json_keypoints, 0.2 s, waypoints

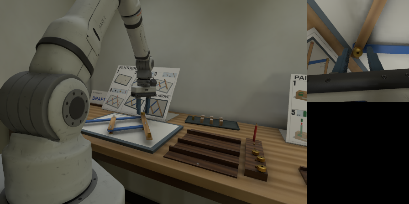R 522 280 834, 0 0 -100, -99 15 0, 36. Camera -25 -360 1038, 68 71 -18, 73 -68 5
{"arm": {"points": [521.7, 281.0, 953.9, 549.6, 276.3, 834.0, 494.2, 284.5, 833.8]}}

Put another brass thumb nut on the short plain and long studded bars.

{"arm": {"points": [521.8, 281.1, 959.1, 549.7, 276.3, 839.2, 494.3, 284.6, 839.0]}}
